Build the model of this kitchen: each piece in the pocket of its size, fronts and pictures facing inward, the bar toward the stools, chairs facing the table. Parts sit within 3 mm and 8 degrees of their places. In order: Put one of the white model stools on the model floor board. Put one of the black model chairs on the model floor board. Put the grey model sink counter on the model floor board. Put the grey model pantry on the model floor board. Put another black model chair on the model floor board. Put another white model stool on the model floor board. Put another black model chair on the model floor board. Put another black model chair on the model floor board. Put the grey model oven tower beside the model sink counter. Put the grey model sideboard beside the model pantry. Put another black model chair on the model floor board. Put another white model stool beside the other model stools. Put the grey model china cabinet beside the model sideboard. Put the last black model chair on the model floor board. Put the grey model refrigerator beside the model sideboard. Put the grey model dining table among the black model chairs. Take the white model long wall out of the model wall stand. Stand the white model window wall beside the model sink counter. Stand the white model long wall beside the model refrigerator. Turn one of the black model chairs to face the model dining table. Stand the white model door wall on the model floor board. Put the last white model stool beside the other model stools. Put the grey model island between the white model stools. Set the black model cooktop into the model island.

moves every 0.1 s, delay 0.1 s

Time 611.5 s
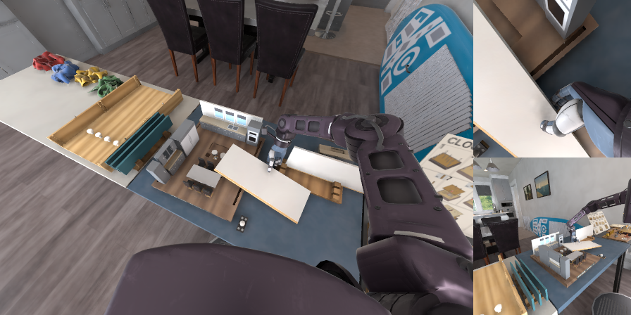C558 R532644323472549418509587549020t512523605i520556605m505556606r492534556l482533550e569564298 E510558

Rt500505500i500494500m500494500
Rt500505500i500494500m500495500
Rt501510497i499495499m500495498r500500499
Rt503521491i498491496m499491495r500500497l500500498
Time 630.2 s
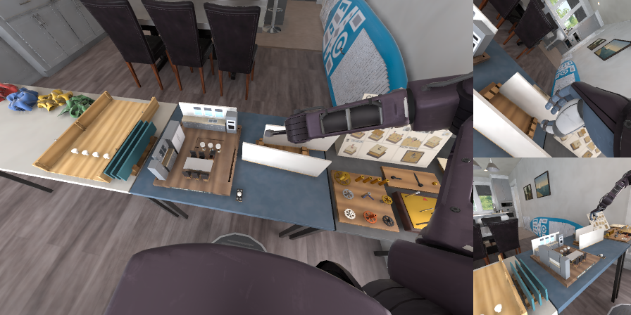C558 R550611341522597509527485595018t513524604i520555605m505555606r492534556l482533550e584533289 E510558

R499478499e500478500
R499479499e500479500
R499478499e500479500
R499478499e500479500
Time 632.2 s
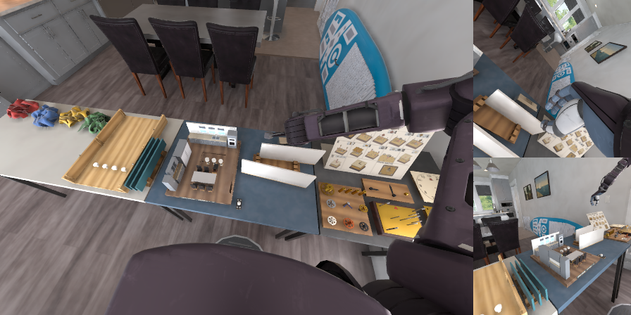C558 R550613341522597509527485595018t513524604i520555605m505555606r492534556l482533550e584534289 E510558

B515505528
B522508542
B529512554
B534514563
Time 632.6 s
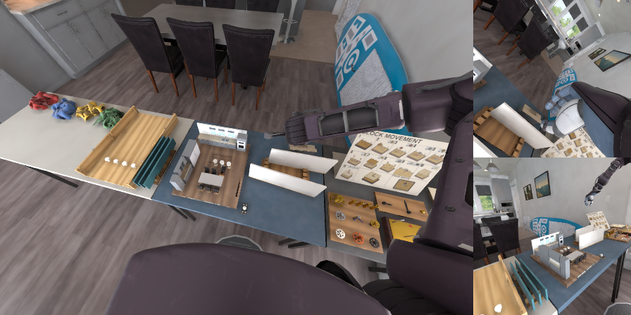C558 R550612341522597510527485595018t513524604i520555605m505555606r492534556l482533550e585534287 E510558

B537516570
B538516572
B538516572
B536515569
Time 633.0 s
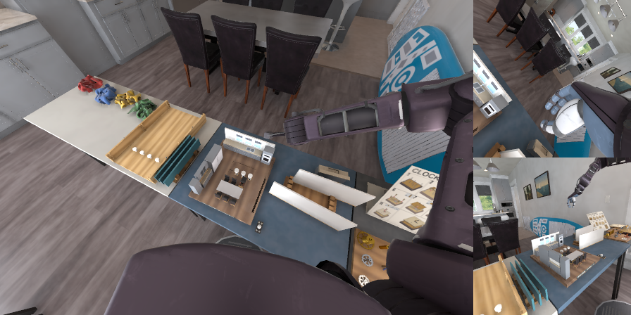C558 R550613341522597509527485595018t513524604i520555605m505555606r492534556l482533550e586534284 E510558

B533514562
B528512553
B522509541
B514506527
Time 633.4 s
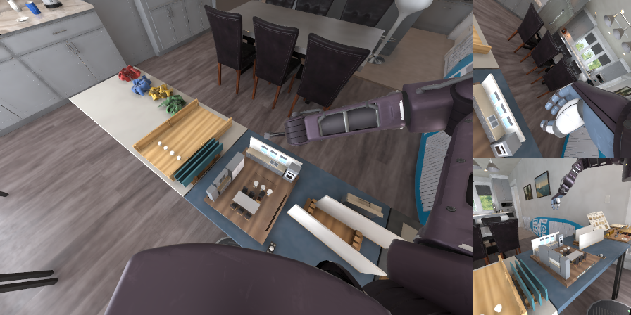C558 R550613340522597509527485595018t513524604i520555605m505555606r492534556l482533550e586534285 E510558

B506502512
hold
hold
hold
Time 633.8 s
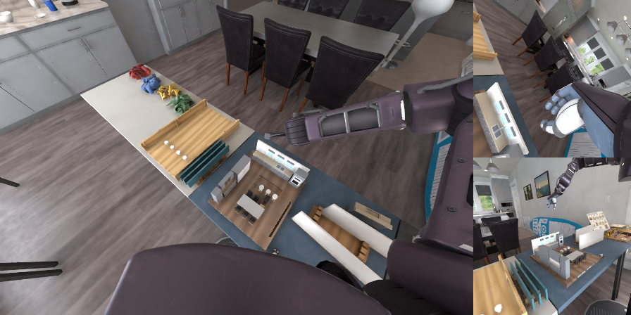C558 R550612340522597509527485595018t513524604i520555605m505555606r492534556l482533550e584534289 E510558

hold
hold
hold
hold
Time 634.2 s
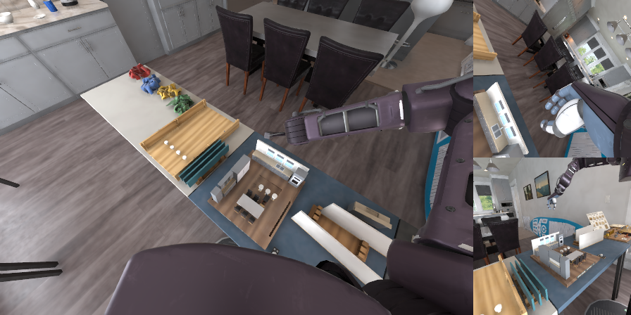C558 R550613341522597509527485595018t513524604i520555605m505555606r492534556l482533550e584534289 E510558

hold
hold
R499501499499500499500
R499503498498499498500
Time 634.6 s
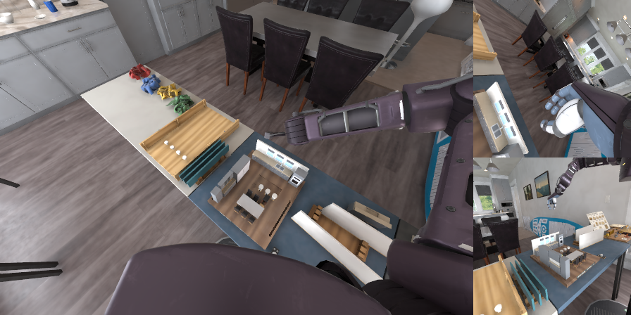C558 R550613341522597509527485595018t513524604i520555605m505555606r492534556l482533550e584534289 E510558

R501505496496497498500e504505498
R503508494494496497500e507509497
R505511492491495495500e506512498
R505513490489494494500e506513498
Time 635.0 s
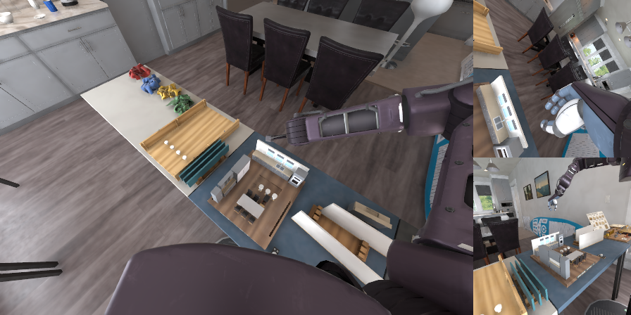C558 R552616339526597503522491597018t513524604i520555605m505555606r492534556l482533550e585536289 E510558

R505515488487493494500e507515497
R507517486486491494500e509516495
R508519484484489494500e510518494
R510520482482488494500e509520494
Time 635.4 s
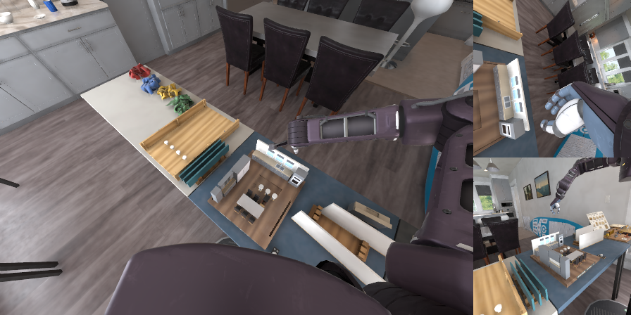C558 R555622333535593488510509599018t513524604i520555605m505555606r492534556l482533550e588542288 E510558

R511522479480486495500e511521492
R512522477479484496500e512522489
R512523475478482497500e513524487
R513522474478481498500e512523486
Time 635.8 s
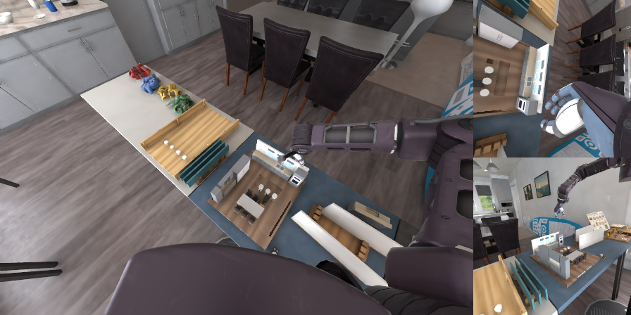C558 R561631324546584470491538592018t513524604i520555605m505555606r492534556l482533550e593551284 E510558

R514522472477480500500e511523485
R515522471477478502500e511524483
R516522469478476505500e512523480
R517521468478475507500e512522478
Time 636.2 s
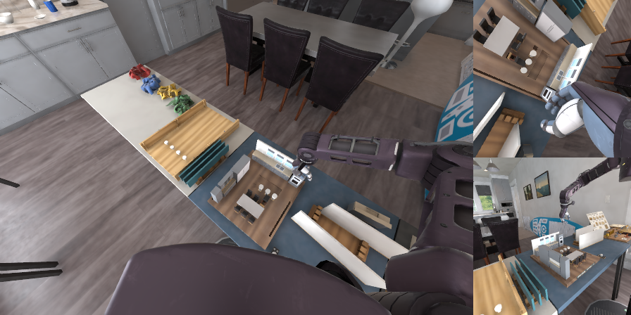C558 R568641311556572459464565567018t513524604i520555605m505555606r492534556l482533550e597562278 E510558

R517521468479475510500e511520478
R516520467480475512500e510519477
R517519467482474514500e510517475
R517518467485475516500e510514474
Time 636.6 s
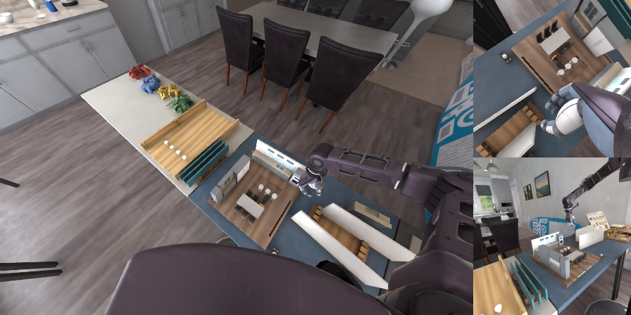C558 R575650298560569459436572527018t513524604i520555605m505555606r492534556l482533550e602570269 E510558

R517517467487476518500e510512473
R517515468489476519500e509510474
R517513469491477519500e508508474
R516512470493478520500e507506475
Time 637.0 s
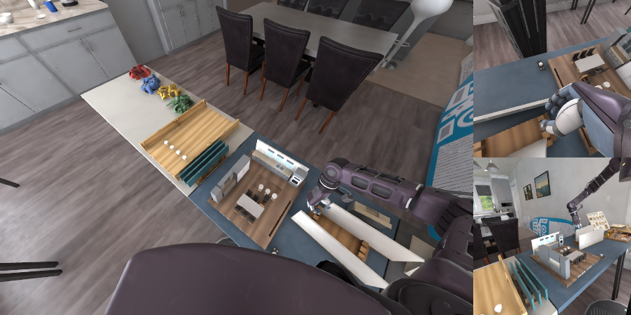C558 R583657284553578467416553488018t513524604i520555605m505555606r492534556l482533550e606576258 E510558

R515511471496480520500e507504475
R515509473498482520500e506503477
R514507474500483519500e506501477
R513506476501484518500e505499479
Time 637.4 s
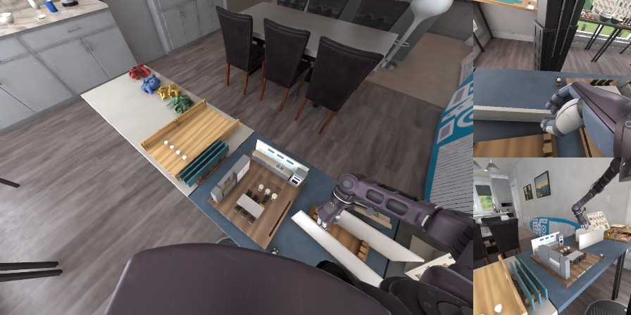C558 R589662273537590475411526461018t513524604i520555605m505555606r492534556l482533550e609578247 E510558

R512505478502485517500e504498481
R512503480504486516500e504497483
R511502483504488514500e504496484
R509501485504490513500e503497486
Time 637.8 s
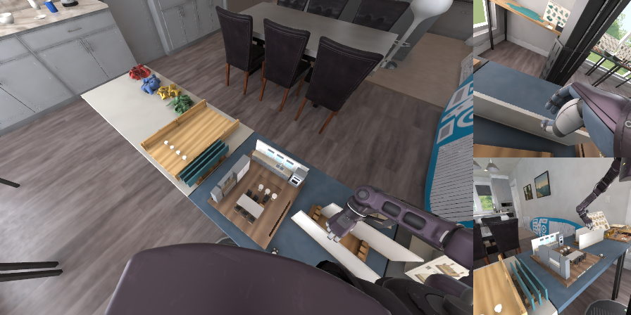C558 R594665264518597485418506443018t513524604i520555605m505555606r492534556l482533550e611577239 E510558

R508500487505491511500
R507499489505492509500
R506499491504494508500
R505499493503495506500
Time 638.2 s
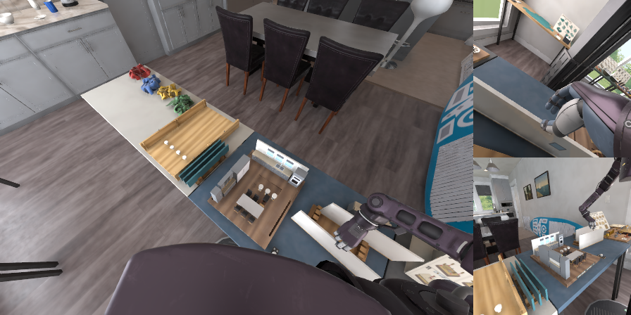C558 R597665259503600493425498434018t513524604i520555605m505555606r492534556l482533550e612575234 E510558

R503499494502496505500
R501499497502497503500
R501499498
hold
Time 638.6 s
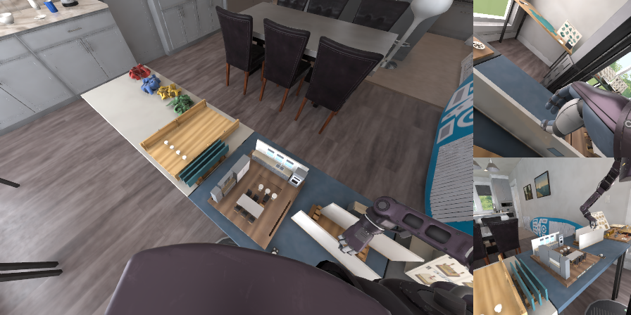C558 R598664257497600497429496430018t513524604i520555605m505555606r492534556l482533550e612574232 E510558

R499500500
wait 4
R499499501
hold
R499500501
hold
hold
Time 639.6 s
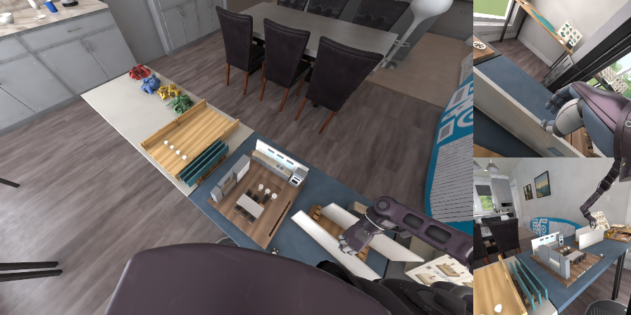C558 R599665257497600497429496430018t513524604i520555605m505555606r492534556l482533550e612574232 E510558

R500506499
R500513499500500501500
R500514500
R500512500
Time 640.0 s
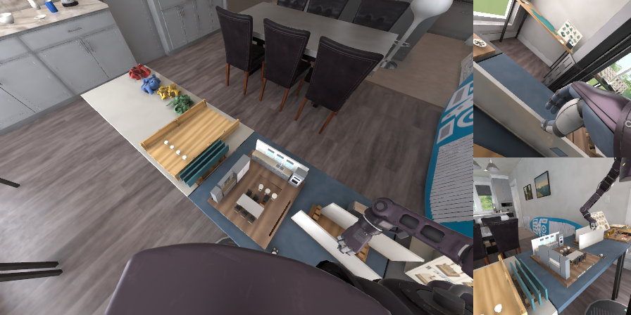C558 R599668257496600497429495430018t513524604i520555605m505555606r492534556l482533550e612576233 E510558

R499510500
R499510500
R499510500
R499510500
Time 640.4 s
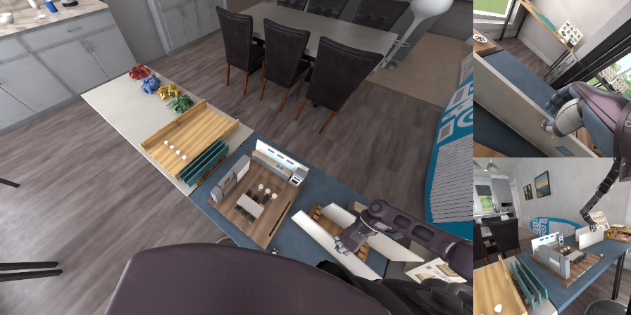C558 R599673257496600497429495430018t513524604i520555605m505555606r492534556l482533550e610580235 E510558

hold
hold
hold
Rt500504500i500496500m501494499
R499500500
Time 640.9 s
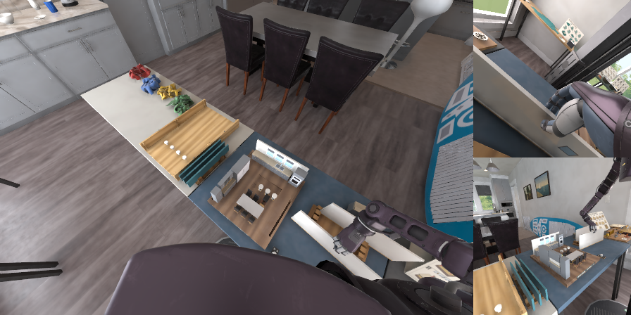C558 R599675257496600497429495430018t513524604i520555605m505555606r492534556l482533550e609582236 E510558

Rt500504500i500496500m500495500
Rt500504500i500496500m500496500
Rt500504500i500496500
Rt500504499i499498499m500498499
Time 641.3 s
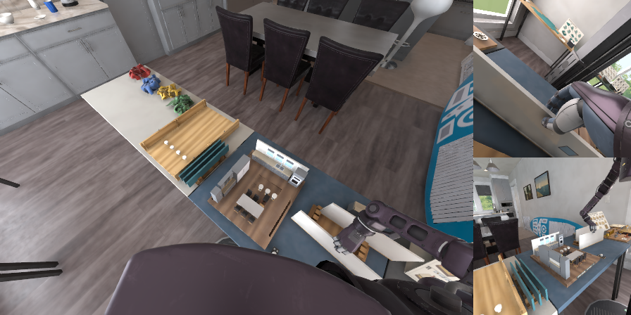C558 R599675257496600497429495430008t513529604i520549605m505548605r492534556l482533550e609582236 E510558

Rt502518493i498492497m499492496r500500498l500500498
Rt504530485i497486494m499485492
Rt504531482i497485493m499484491r500500497l501500498
Ri497484493m500483491l501500498
Rt505530483i497485493m502484491r500500498
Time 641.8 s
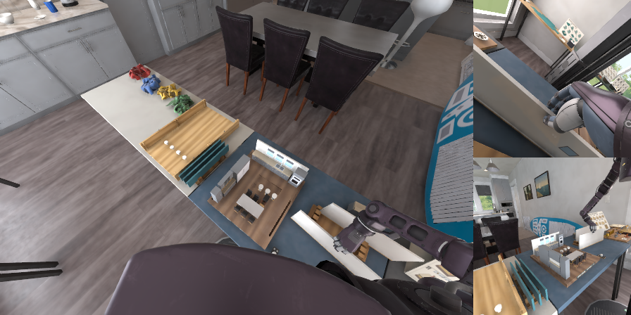C558 R599675257496600497429495430002t512532604i519547604m502547604r492534554l482533548e609582236 E510558

Rt504528485i498485493m501485491r500500498l500500498
Rt503524488i499486494m499486492r500500498l500500498
Rt502520491i500489495m499488494r500500498
R499498500t501518492i498491496m499490495r500500498l500501498
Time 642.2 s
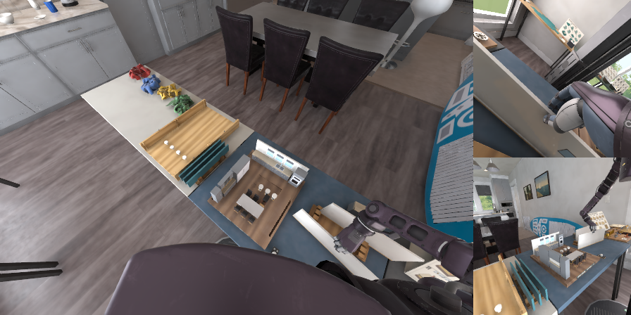C558 R599675257496600497429495430002t513532603i520547605m505547605r492534551l482533546e609582236 E510558

R499496500t500515494i498493497m499492496r500500498
R499494500t500514494r500501498l500501498
R499492500
R499491500l500501499
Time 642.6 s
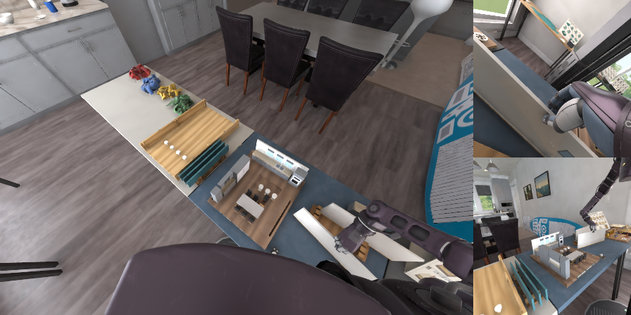C558 R599674257496600497429495430003t514532604i520548605m505547605r492534549l482534544e609581235 E510558

R499490500t500517493i498491497m499491495r500501499
R499490500t500520491i498490496m498489494
R498490500t500521491
R499491500i498489496r499501499
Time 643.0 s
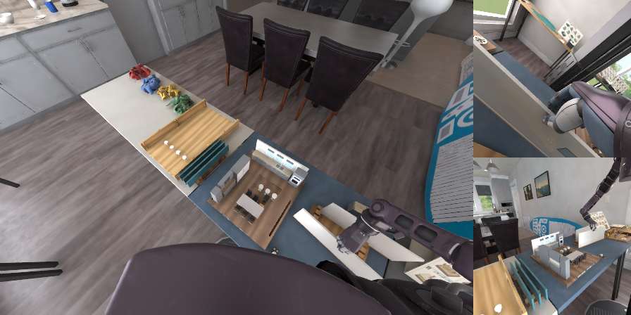C558 R599670257496600497429495430003t513531604i520547605m505547605r492535548l482535543e611578234 E510558

R499493500t501522491m501488494
R499496500t501522490
R499497500t501521491i498490496m500489495
Rt500517493i499492497m498491496
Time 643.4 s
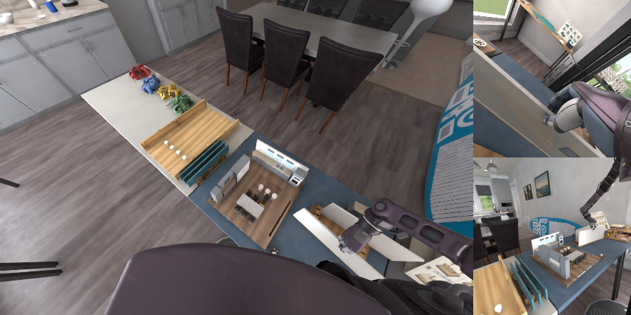C558 R599668257496600497429495430002t513531604i520547605m507547605r491536547l482535543e611576233 E510558

Rt500513495i499495498m498492496
Rt501511496i499496498m500493496
Rt500509497i499497499m500494497
Rt500507498i500498499m500495497
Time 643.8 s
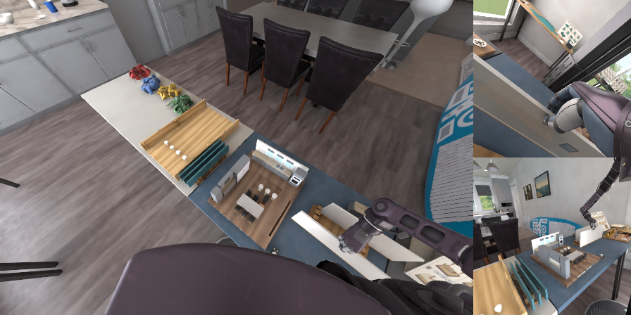C558 R599667257496600497429495430003t512531604i520546605m505547605r491536547l482535543e611576233 E510558

R499497501t500510497i499496499m499493497
R498495501t500512496i499495498
R498492501t500513495m499492496
R497488501m500492496
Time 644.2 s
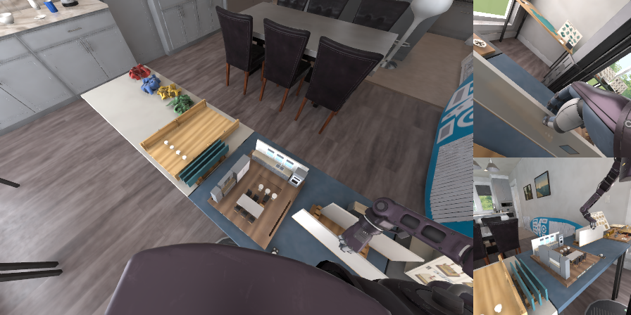C558 R599667257496600497429495430004t512530604i520547605m505547605r491536547l482535543e612576233 E510558

R497485502t501512496
R496483503
R495480504500501500500t501514495i499494498m499492496
R494477506500502500500
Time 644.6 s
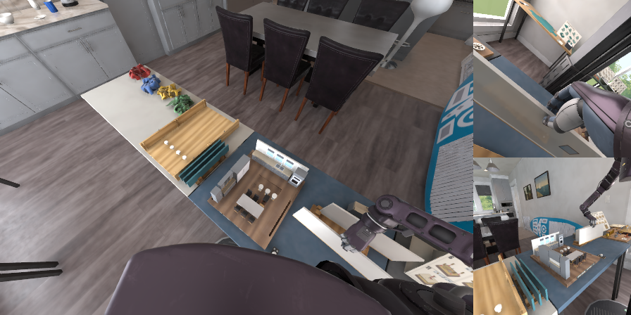C558 R598661258496600497429495430003t512531604i520547605m506547605r491536547l482535543e613572231 E510558

R493475508500503500500i499495498
R490473510500504500500t500513495
R488472512500505500500
R488473514500507500500
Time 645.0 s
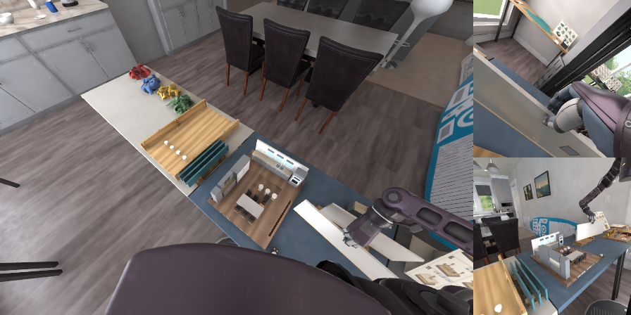C558 R595651261497600497426496433003t512531604i520547605m505547605r491536547l482535543e614567229 E510558

R486475516500509500500
R485477518500511500500t501515495i499494498m500491496
R484479518500512501500
R484482518500512501500
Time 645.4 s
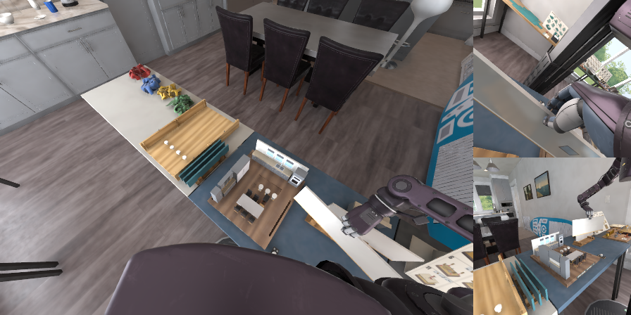C558 R590640268497600498418496443003t512531604i520547605m505547605r491536547l482535543e615564229 E510558

R484484518500512500500t500514495
R484487518501512500500t500511496i499496498m499493496
R483488517501512500500t500508497i499497499m499494497
R483489517501512500500t500506498i500498500m499495498
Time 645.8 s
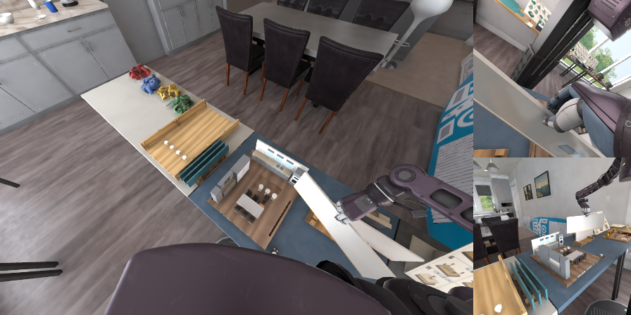C558 R584634275496600499409496458003t512531604i520547605m506547605r491536547l482535543e615563230 E510558

R483490518501512500500t500507498r500500501
R483491518500512501500t500509497i499497499m500494497
R482492518500512501500t500508498m500495498
R482493518501512500500t499506498i499498499m500496498
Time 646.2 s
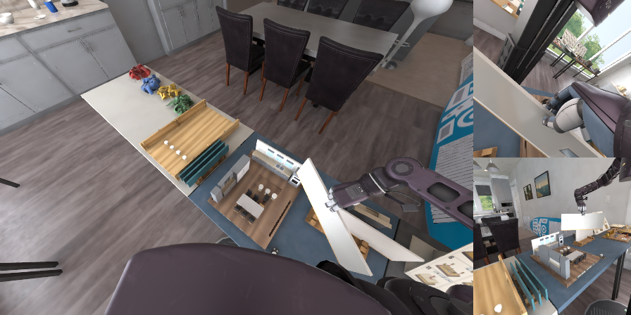C558 R577630283496600500403496475004t513530604i520547606m505546605r491536548l482535543e615564232 E510558

R481494518501512500500t499505498i500499499r500500501l500499501
R481494518501512500500m499497498l501499502
R481494518501512500500r500499502
R479495519501512500500t500509497i500497499m499495497
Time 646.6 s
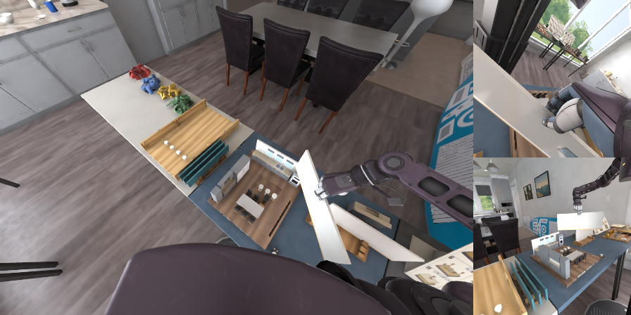C558 R569627291496600502400496492005t512529604i520547605m505546605r491536548l482534544e614566235 E510558

R479496519500512500500t501515495i499494498m500492496
R478496520500512500500t502522491i498490496m500489494r500501499l500500499
R477497521501512500500t502523490m499488494r500501498
R476498521501512500500t502521491
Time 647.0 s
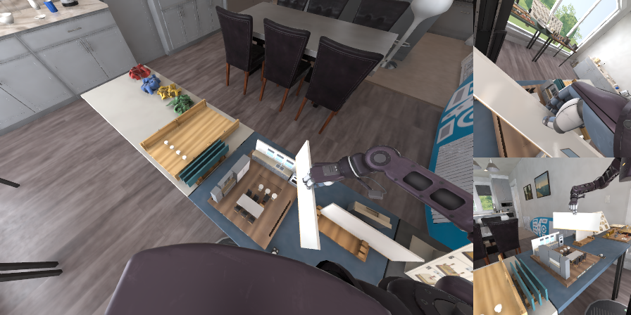C558 R561626299497600502401496510003t513531604i520547605m506546605r491535550l482534545e613570240 E510558

R475498521501511500500t502519492i498492497m499489494r500501498l500501499e495505517
R475498521501511500500t502518493m502491495e494505518
R475498521501511500500t501517493i499492497m502492496l500501499
R474499520501510500500t500515494i499493497m500493496
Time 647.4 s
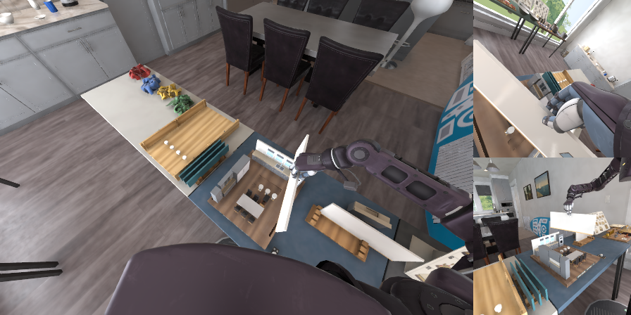C558 R551625309497600504404496527003t513531604i520547605m504545605r492536547l482535543e610573248 E510558

R474499520501509500500t500514495i499494498m501494497
R474500520501509500500t499512496i498495498
R474500520501509500500m500494497
R473500520501508500500t499511497i499496499
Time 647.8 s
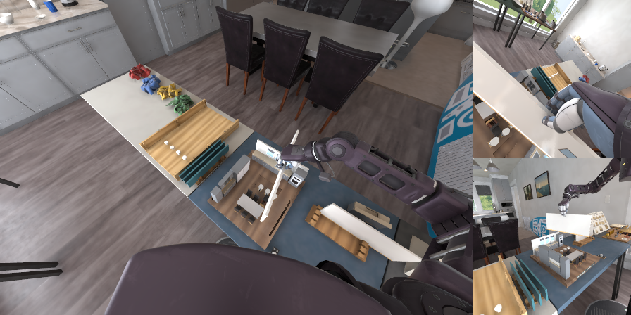C558 R541626317498600505409496540003t513530604i520547605m506546605r492536547l482535543e605578257 E510558

R473500519500507500500t499510497m499495498
R474501519500506500500i500497499
R474501518501506500500t499508497m500496498
R473501518501506500500t499506498i500498499m500496498
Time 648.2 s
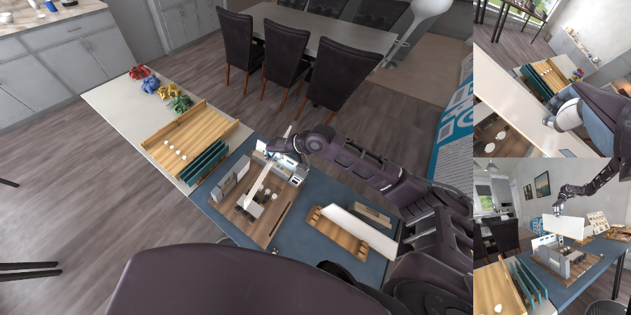C558 R530626326498600505413496550004t512530605i520547605m505546605r492536547l482535543e598583267 E510558

R473501518501505500500t499504499i500499500r500499502l501499501
R472502518501504500500m500497498l501499502
R473502518501504500500t500506498m500496498r500499502
R473502517501504500500t500505498m500497498r500499502l500499502
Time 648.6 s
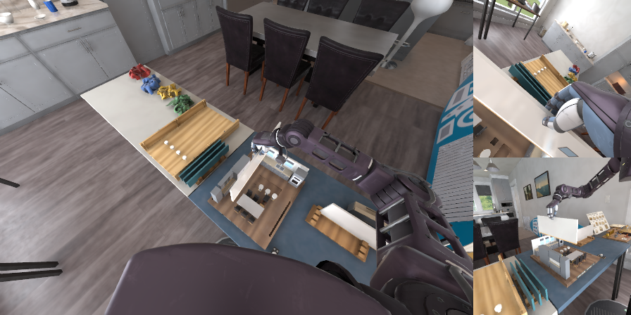C558 R519627334499600506417496556005t512529605i520547605m505546605r492535549l482534544e588586275 E510558

R472502517500503500500t500504499m500498499
R473502516500502500500r500500502l500500502
R474502516501502500500t500508498i499497499m499496499r500500501l500500501
R475501514m499496498r500500499l500500499
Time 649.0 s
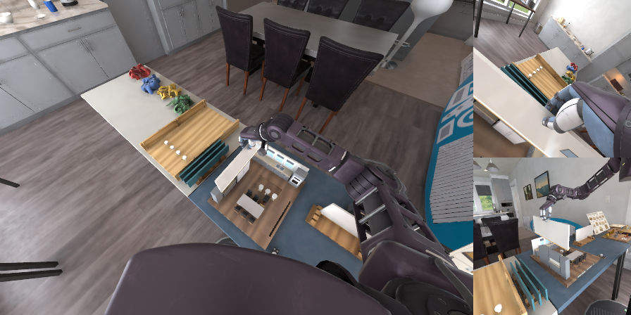C558 R508629342499600505420496560005t512529605i520548606m506547605r492535551l482534546e578589283 E510558

R478501512501501500500
R481501510t501506498m500496498
R483501508t500504499i500498500l501500500
R486501507m500497499r500500501l501500501
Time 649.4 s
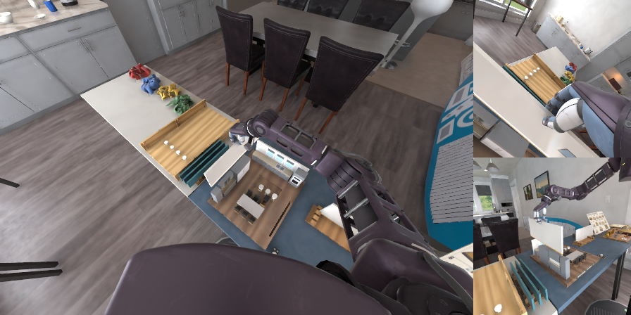C558 R499630348499600506421495561004t512530605i520547606m505547605r492535550l482534545e568589288 E510558

R489500505i500498499r500500502
R492500503t500504499m500498499l500500502
R495499502t500503499i499499499r500500502
R496499501l500500502
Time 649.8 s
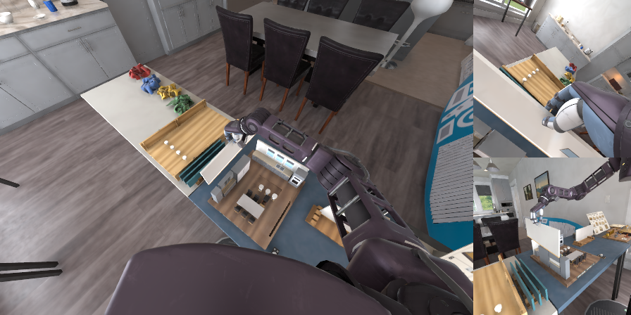C558 R494631351499600506421495561005t512529605i520547605m505546605r492535551l482533546e563589290 E510558

Rm500498499
Rt501505499
Rt501507498i500498499
Rt500500501i500501500m500502500r500499503l500500501
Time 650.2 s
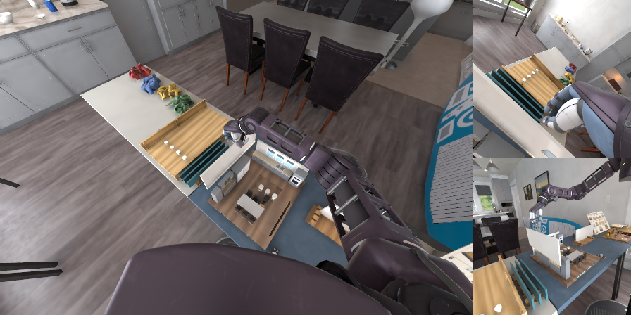C558 R493631351499600506421495561002t512531604i519547605m505545605r492535553l482533548e562589291 E510558

Rt500498501m500502501
Rr500500502l500500501
R499501498t500499500r500500501l500500501
hold
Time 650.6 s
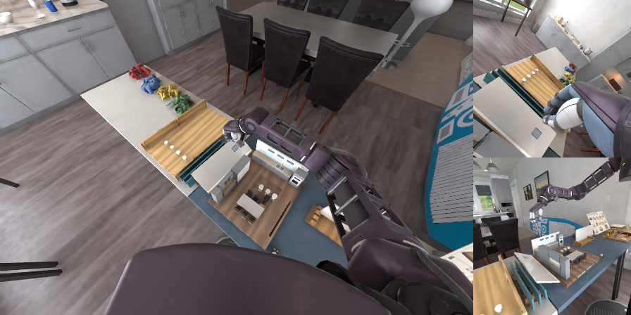C558 R494631351499600506421495561002t513532605i519547605m505547605r492534555l482533549e563589291 E510558

R499500498
Rl500499501
R499499499
hold
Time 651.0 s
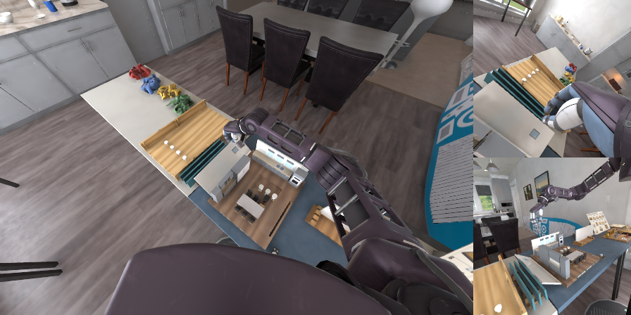C558 R494631351499600506421495561003t513532605i519547605m505547606r492534556l482533550e563589290 E510558

hold
hold
hold
hold
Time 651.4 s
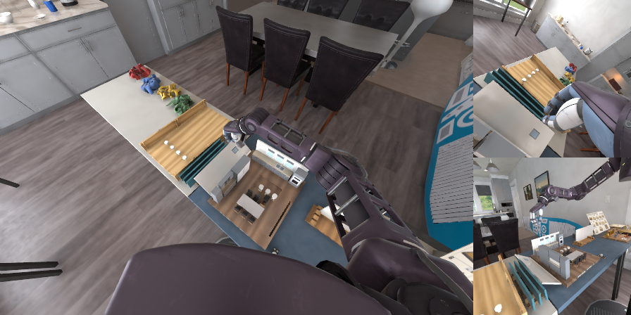C558 R494631351499600506421495561003t513532605i519547605m505547606r492534556l482532551e563589290 E510558

hold
hold
hold
hold
R512499499499502498500t500489500i500511501m500511500
